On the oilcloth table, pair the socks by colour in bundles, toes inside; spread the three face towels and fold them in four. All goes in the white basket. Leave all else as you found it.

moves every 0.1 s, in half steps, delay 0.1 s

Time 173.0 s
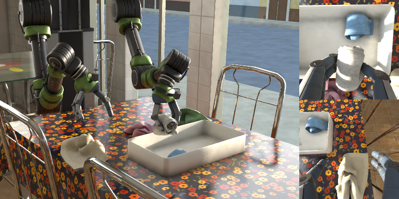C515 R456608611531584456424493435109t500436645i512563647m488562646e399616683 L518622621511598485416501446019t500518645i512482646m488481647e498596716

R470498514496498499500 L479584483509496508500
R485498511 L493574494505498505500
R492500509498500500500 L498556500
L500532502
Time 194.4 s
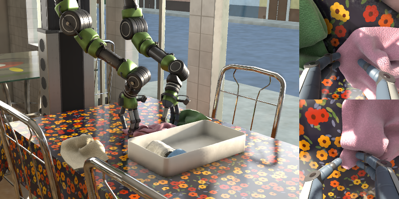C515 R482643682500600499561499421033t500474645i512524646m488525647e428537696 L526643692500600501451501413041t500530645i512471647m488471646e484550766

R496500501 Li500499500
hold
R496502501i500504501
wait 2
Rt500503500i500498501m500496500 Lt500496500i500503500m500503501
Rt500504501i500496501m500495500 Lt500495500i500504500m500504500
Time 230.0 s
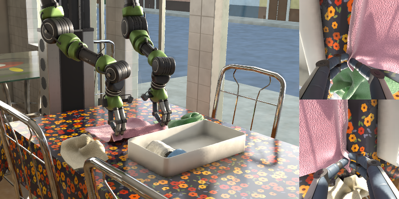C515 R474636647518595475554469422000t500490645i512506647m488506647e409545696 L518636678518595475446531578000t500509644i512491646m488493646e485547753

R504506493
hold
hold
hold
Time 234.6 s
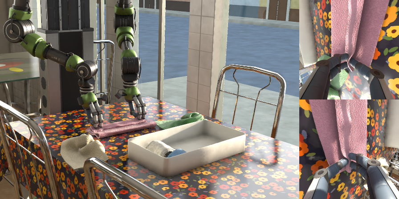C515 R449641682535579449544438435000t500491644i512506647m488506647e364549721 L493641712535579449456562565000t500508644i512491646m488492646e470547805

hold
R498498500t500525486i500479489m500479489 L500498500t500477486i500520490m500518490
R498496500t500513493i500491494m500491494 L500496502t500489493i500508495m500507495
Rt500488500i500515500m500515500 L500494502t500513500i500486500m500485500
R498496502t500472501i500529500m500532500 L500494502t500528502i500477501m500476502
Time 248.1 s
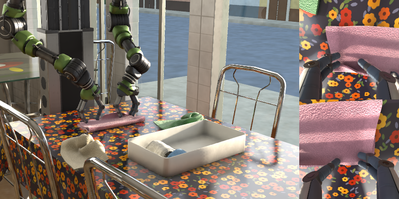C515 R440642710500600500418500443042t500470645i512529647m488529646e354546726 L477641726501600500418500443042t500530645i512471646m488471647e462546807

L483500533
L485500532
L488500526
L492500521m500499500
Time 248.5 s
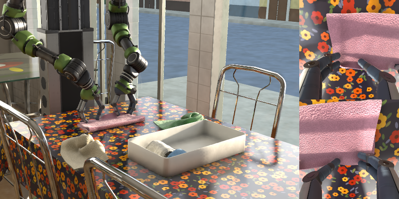C515 R440642710500600500418500443042t500470645i512529647m488529646e354546726 L474641732501600500418500443042t500530645i512471646m488471647e460543813

L495500515
hold
hold
hold
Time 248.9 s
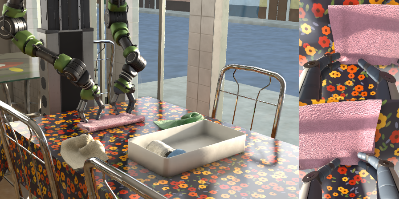C515 R440642710500600500418500443042t500470645i512529647m488529646e354546726 L473641735501600500418500443042t500530645i512471646m488471647e459542814

R498486498 L500486498t500505500i500496500m500495500
R493470492 L499472496t500513500i500487500m500487500
R486448481500502502500 L499460487500502502500t500514500i500486500m500486500
R478438469 L496458481
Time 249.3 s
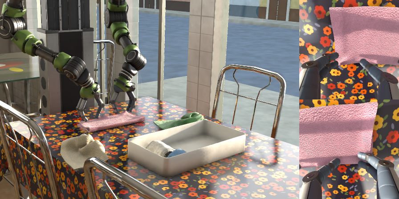C515 R439639709500600500418500443042t500470645i512529647m488529646e353545727 L473638734501600500418500443057t500538645i512464646m488464647e459542815

R469442453 L492464472
R461452441 L489474467
R457464432 L485484464502500500500
R456470429 L484488462
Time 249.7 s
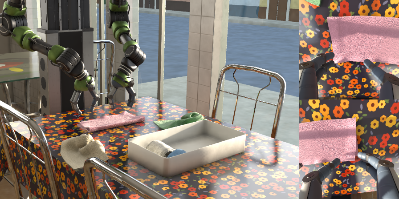C515 R434629701500600500417500444042t500470645i512529647m488529646e352544735 L472632730500600500417500444071t500545645i512457646m488457647e461542815

R456476427 L482492459
R456476425 L480494459
R461472422 L480498461
R465466423 L480500459
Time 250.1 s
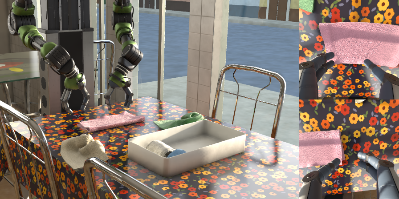C515 R426625688500600500417500444042t500470645i512529647m488529646e360544743 L469631723500600500417500444071t500545645i512456646m488456647e467544812

R473462423 L482506461
R479460424 L482512461
R485460427 L485518466
R489462436 L486520470
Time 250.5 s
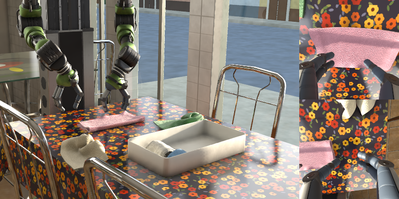C515 R421618674500600500417500444042t500470645i512529647m488529646e370546742 L465632716500600501417500444071t500545645i512456646m488456647e471546806

R492468449 L488518477
R496476462 L490514481
R499486477 L494510491
hold
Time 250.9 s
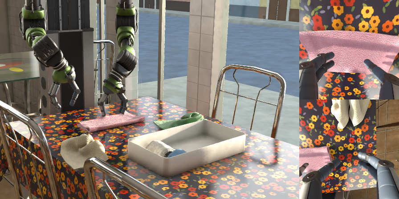C515 R420613665500600500417500444042t500470645i512529647m488529646e376548736 L463636711500600501417500444071t500545645i512456646m488456647e473548801

hold
R500498502
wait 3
L500504502
L500508502
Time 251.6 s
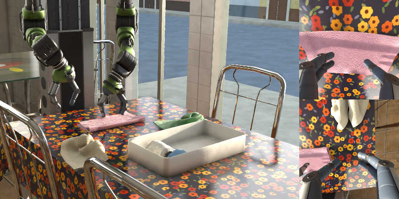C515 R420613665499600500417499444042t500470645i512529647m488529646e376548735 L463636711500600500417500444071t500545645i512456646m488456647e473548801

L500514502
L500518500
L500522502498500500500
L500522502
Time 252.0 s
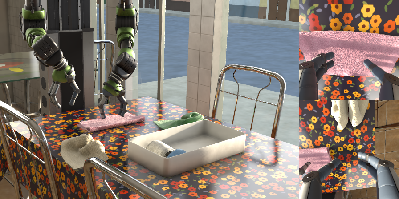C515 R420613665499600500417499444042t500470645i512529647m488529646e376548735 L463639711500600500417500444071t500545645i512456646m488456647e473548800

L498518502
L498514500
hold
hold
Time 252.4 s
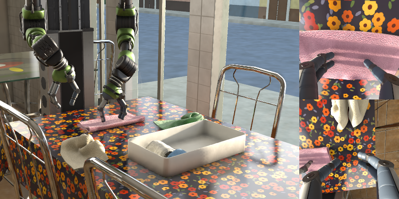C515 R420613665499600500417499444042t500470645i512529647m488529646e376548735 L463642711500600500417500444071t500545645i512456646m488456647e473549799

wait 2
L500502502
L500504502
L500506502
L500508500
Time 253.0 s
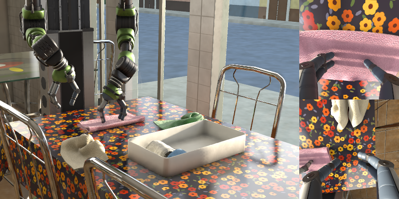C515 R420613665499600500417499444042t500470645i512529647m488529646e376548735 L463642711500600500417500444071t500545645i512456646m488456647e473549799

L500508502
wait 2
Lt500496500i500504500m500504500
Lt500495500i500505500m500505500
L500506502t500495500
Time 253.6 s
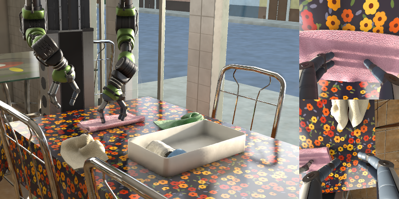C515 R420613665499600500417499444042t500470645i512529647m488529646e376548735 L463643711500600500417500444071t500545645i512456646m488456647e473549798

Lt500495500i500505500m500505500
L500504502t500495500i500505500m500505500
Lt500495500
Lt500495500i500505500m500505500
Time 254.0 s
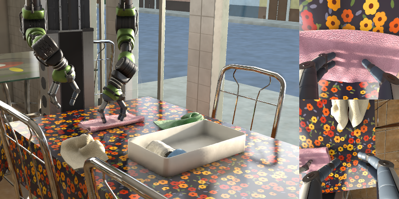C515 R420613665499600500417499444042t500470645i512529647m488529646e376548735 L463643711500600500417500444060t500538645i512461646m488460646e473549798

Lt500495500i500505500m500505500
Lt500495500
Lt500495500i500505500m500505500
Lt500495500
Lt500495500i500505500m500505500
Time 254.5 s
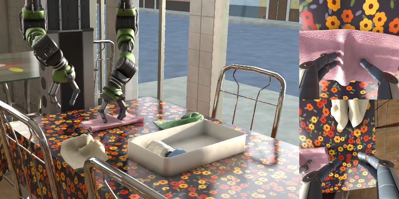C515 R420613665499600500417499444042t500470645i512529647m488529646e376548735 L463643711500600499417500444054t500535645i512464646m488463646e473549798

Lt500495500
L499506504t500495500i500504500m500504500
Lt500495500i500504500m500504500
Lt500495500i500504500m500504500
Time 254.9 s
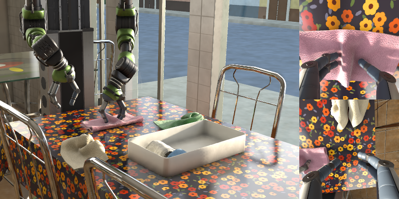C515 R420613665499600500417499444042t500470645i512529647m488529646e376548735 L463643711500600499417500444046t500530645i512467646m488466646e473549798

Lt500495500i500504500m500504500
L499504504t500495500i500504500m500504500
Lt500495500i500504500m500504500
Lt500495500i500504500m500504500
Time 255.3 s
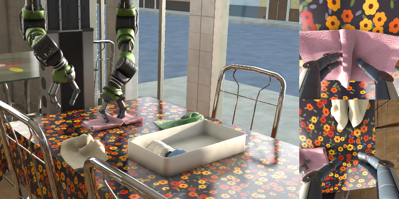C515 R420613665499600500417499444042t500470645i512529647m488529646e376548735 L463643711500600499417500444039t500526645i512470646m488469646e473549798

L500506502t500495500i500504501m500499501
Lt500495500i500504501
Lt500495500i500505500
L499504504t500494500i500506500
